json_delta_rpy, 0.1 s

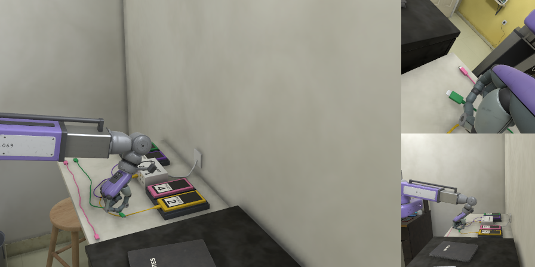R 535 -76 33, 5 -6 -100, -96 -26 -3, 0, tips 18 41 104, 20 52 102, 7 33 70, -8 29 64, -17 31 57. Base. Camera 263 -1152 781, 42 82 -39, 89 -45 3

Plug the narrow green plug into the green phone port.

{"arm": {"position": {"x": 0.6, "y": 1.9, "z": 3.9}, "rotation": {"roll": 0.0, "pitch": 0.0, "yaw": 1.5}}}
